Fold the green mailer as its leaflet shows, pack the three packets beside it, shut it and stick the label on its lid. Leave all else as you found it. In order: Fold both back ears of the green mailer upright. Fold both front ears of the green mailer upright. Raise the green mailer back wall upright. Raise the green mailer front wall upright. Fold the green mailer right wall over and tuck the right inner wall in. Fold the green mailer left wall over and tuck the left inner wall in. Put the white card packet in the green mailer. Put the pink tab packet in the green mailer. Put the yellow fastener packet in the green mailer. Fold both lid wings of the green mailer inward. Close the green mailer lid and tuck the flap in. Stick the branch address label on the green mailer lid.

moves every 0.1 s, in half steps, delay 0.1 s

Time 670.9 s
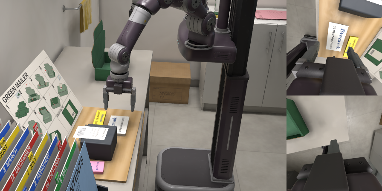C529 R496689775500600500514500599000e532572767 L481699581500600500400500509094e519594616

hold
Re509508496 L500524502500500500496
L498550502
L497564503
L496560501
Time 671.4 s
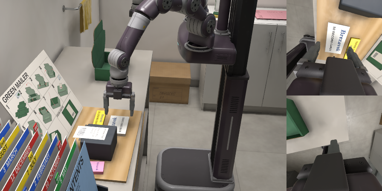C529 R496689776500600500514500599000e533573766 L480706581500600500400500509090e518599615

L498556502
L502546502
L502530502
L503518503500502502496
L502508500
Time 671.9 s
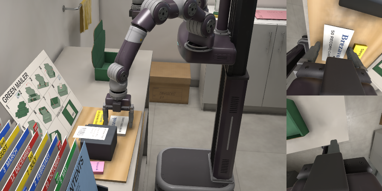C529 R496689775500600500514500599000e533573766 L480719581500600500400500509090e514609612

L502504500500500500496
hold
L502498502498500500496
hold
L502496502500500500496
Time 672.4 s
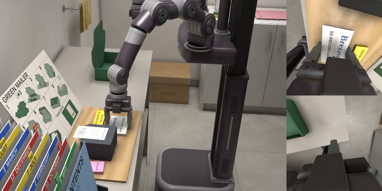C529 R496689775500600500514500599000e533573766 L480720581500600500400500509078e514610612

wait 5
L502496502
hold
hold
hold
L501472513500508500500
L500448527500520500500
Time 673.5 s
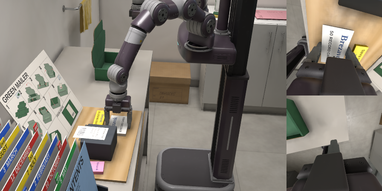C529 R496689775500600500514500599000e533573766 L480720581500600500400500509078e514610612

R503500503 L497448549500536500500
L495460569502550498500
L492468588502564498500
L494472599502572498500
L495476605502576498500
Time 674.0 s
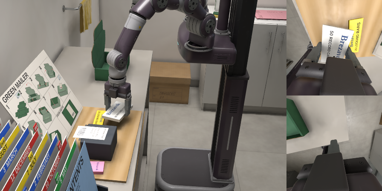C529 R496689775500600500514500599000e533573766 L478709595500600500411500545078e514598621

L493478611502576498500
L493478613502576498500
L497480614502578498500
L497480614502578500500
L498480616502578500500
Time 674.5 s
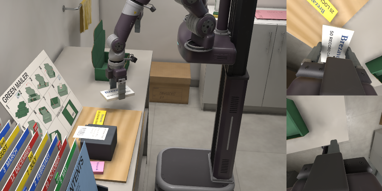C529 R496689776500600500514500599000e533573766 L477704624502600500460501592078e512589638

L498482616502578502500
L499482615502576502500
L500482617502576502500
L500484617502578502500
L500486617502578502500
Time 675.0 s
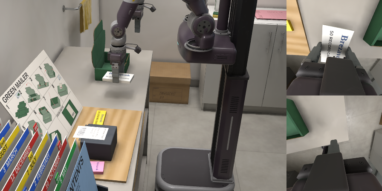C529 R496689776500600500514500599000e533573766 L476700654500600499529501596078e514583657

L498488618502576502500
L494490620502578502500
L492494617502578502500
L486496618502576500500
L482500617500576500500
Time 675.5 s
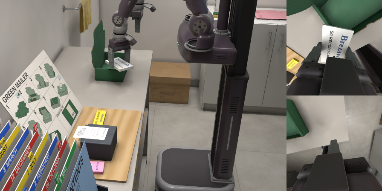C529 R496689776500600500514500599000e533573766 L475697685498600499584502554078e515582675

L478506606500568498500
L477510591500560498500
L477514573502548498500
L481514557502538498500
L488508534502522500500
